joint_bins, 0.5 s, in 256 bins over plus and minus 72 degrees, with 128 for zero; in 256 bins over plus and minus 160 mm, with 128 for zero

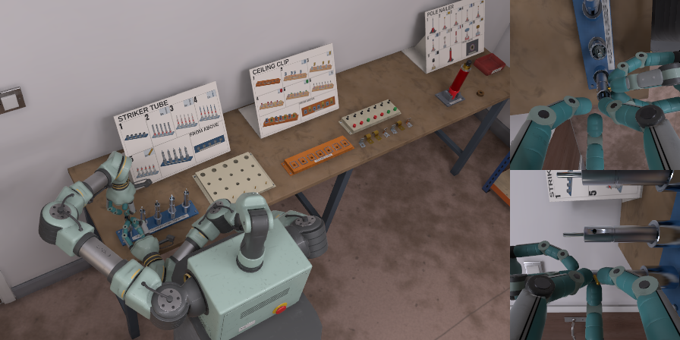R joints 56 -12 -114 87 27 -141 12, 496 140 109, 100 0 0, -1 50 -87, 7, tips 0 -12 146, 10 6 147, -10 4 146. L joints 99 30 -108 93 -110 90 -124, 532 152 147, 0 0 -100, -93 -37 0, 10, tips 0 13 147, 11 -6 146, -11 -6 147. Torso joints 365. Base. Camera -476 455 1687, 48 -40 -78, -52 -85 11

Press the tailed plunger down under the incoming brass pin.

126 128 129 129 127 126 128 17 128 128 128 129 129 128 127 129 128 128 128 128 128 128 128 128 18 128 128 128 128 128 128 128 128 128 128 128 128 128
